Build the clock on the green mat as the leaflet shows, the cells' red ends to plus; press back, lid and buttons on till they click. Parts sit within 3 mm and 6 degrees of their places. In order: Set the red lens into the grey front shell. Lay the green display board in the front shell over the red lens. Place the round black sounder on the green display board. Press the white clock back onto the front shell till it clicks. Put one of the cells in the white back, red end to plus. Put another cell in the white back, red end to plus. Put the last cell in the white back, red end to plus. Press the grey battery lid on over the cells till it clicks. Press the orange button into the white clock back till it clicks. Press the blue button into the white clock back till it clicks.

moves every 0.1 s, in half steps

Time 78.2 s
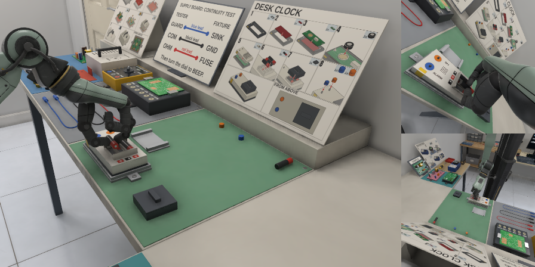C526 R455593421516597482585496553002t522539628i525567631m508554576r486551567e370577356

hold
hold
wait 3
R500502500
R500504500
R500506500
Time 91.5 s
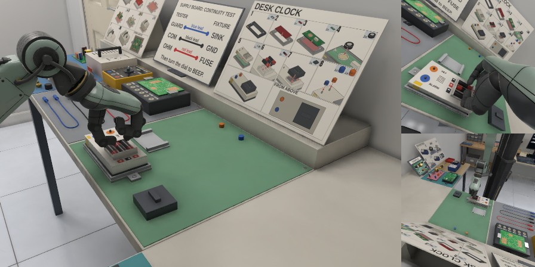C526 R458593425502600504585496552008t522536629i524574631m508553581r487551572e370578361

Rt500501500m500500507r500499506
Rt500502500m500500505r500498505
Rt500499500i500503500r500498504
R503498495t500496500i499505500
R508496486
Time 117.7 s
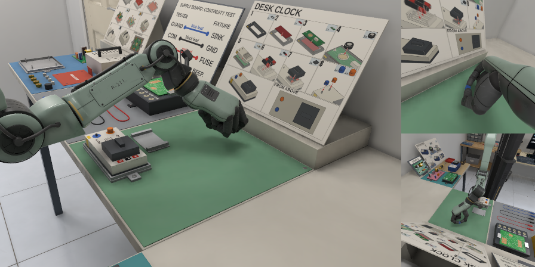C526 R518599456520593531589495455002t522540628i524568631m508552577r487550569e415570396

R409462488
R405474486m500501499r500501498
R406486485
R405494486
R405500486
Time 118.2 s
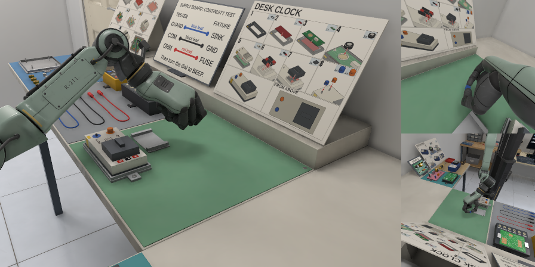C526 R491594452521593531589495455002t522540628i524568631m508554576r487551567e399576387

R405502486
R405502486
R405500486
R405502486
R405502486
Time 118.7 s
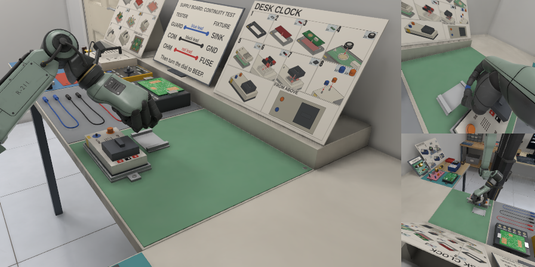C526 R465594448521593530589495455002t522540628i525568631m508554576r487551567e385579374

R405502486
R408502486
R418504487
R429504489
R448506494
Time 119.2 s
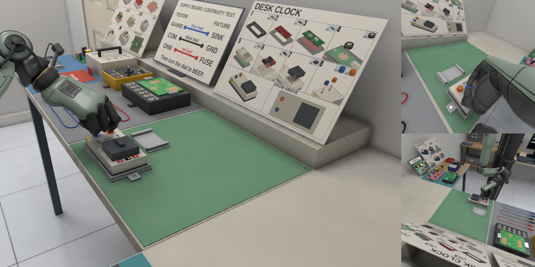C526 R442594444521593530589495455002t522540628i525568631m508554576r487551567e380579362

R464508497
R482508498
R494504499
R498502499
hold
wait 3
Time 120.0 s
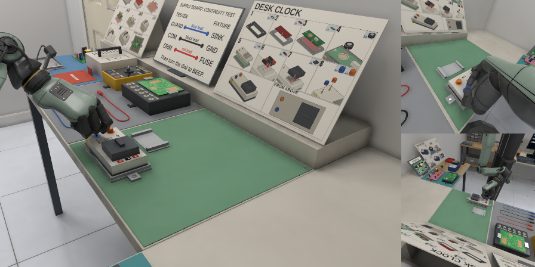C526 R439596444520593530589496455002t522540628i524568631m508554576r487551567e380579359

R500502500t502507498
R502504501
R502506501
R500508500
R498510499
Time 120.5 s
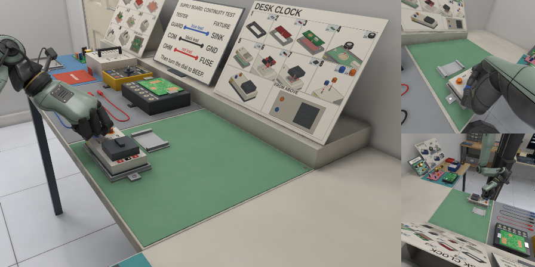C526 R439597444520593530589496455002t522539629i525568631m508554576r487551567e380579359

R500508500
R500506500
R500506500
hold
hold
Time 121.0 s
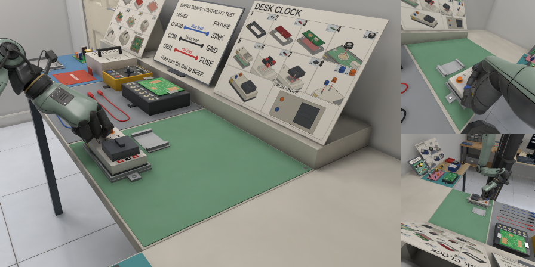C526 R439599444520593530589496455002t523539628i525568630m508554576r487551567e380578358

hold
hold
R500506500
R500508500
R500510500
R500510500497500501500
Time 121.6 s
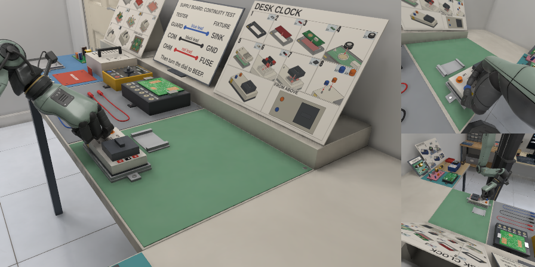C526 R439599444520593531589496455002t523539628i525568630m508554576r487551567e380578358

R500510500
hold
hold
R500506500
R500502500
R500500500
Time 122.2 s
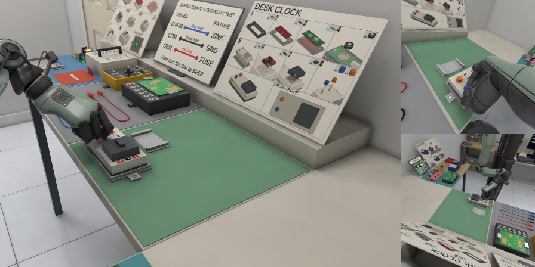C526 R439599444519594530589496455002t523540628i525568630m508554576r487551567e380578358

R499498502
hold
R502500501
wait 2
R500500500t500505498i501494497
Rt500502499i500498499
R500498500t500499500i500501500
hold
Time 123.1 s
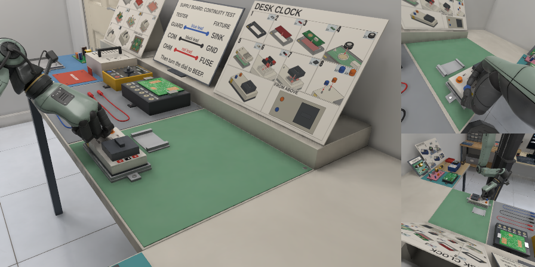C526 R439599444519594529589496455004t522539629i524569631m508554576r487551567e380579359

R500500500t500499500i500501500
Rt500499500
Rt500497500i499503500
Rt501493501i499509499m500499504r500499504
Rt500491502i498512500m500498508r500497507
Rt500490502i499512500m500498509r500497508
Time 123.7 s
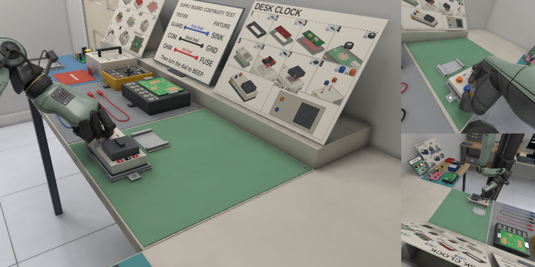C526 R439599444520594529589496455015t523531630i523578630m508552580r487550571e380579359

Rt499492500i499510500m499500508r500499507
Rt499488506i498510503m499501505r500500505
Rt498484513i498508508m500501503r500500504
Rt498482514i498506508m500500502r500500502
Rt495483509i499504505
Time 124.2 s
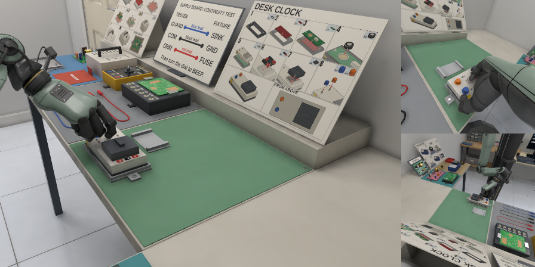C526 R439596443519593531589496455030t523525640i520594639m508552589r487548579e380578359

Rt493484504m500500501
R499518509t494482502
R499500506t492482501
R501478503t492482500
R513450494t499495499
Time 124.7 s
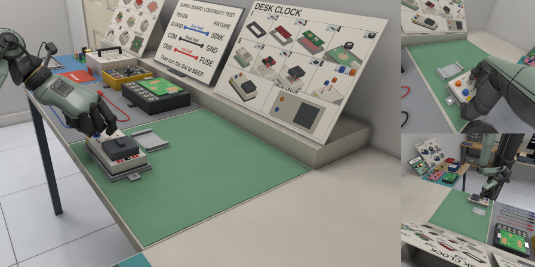C526 R439592444519594530589496455047t514508640i520596640m508552590r487548579e381579361

R527432483t504506499
R543430475t505508498
R554432470t503506498
R557432469
R554436470t501501500
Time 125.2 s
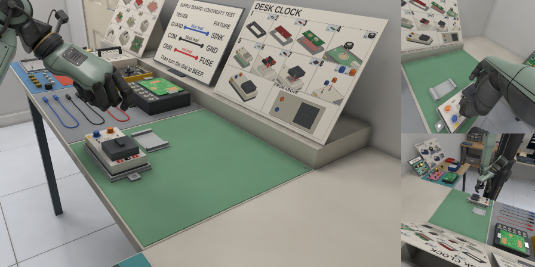C526 R452573436519594530589496455038t519517638i520596640m508552590r487548579e383579370

R543448475
R530462481
R514480492
R504494498
hold
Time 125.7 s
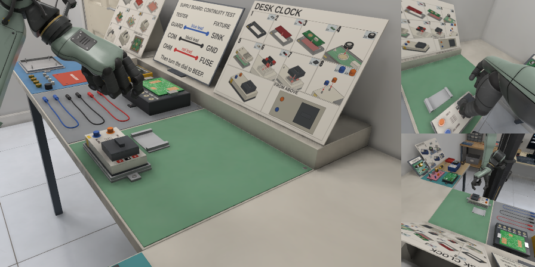C526 R458566433519594530589496455038t520517639i520596640m508552590r487548579e387579377

R500502500
hold
hold
hold
hold
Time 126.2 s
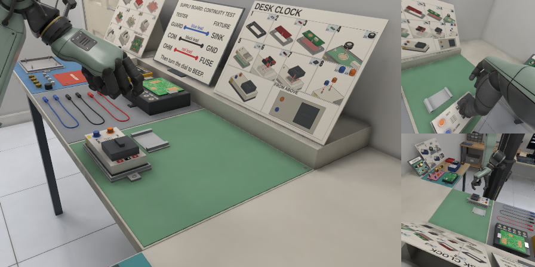C526 R458566433520594529589496455038t520517639i520596640m508552590r487548579e387579376

hold
hold
hold
hold
hold
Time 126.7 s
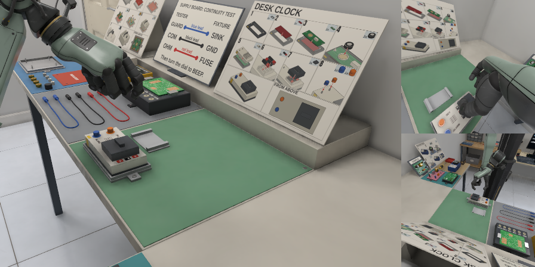C526 R458566433520594529589496455038t520517639i520596640m508552590r487548579e387579376

done
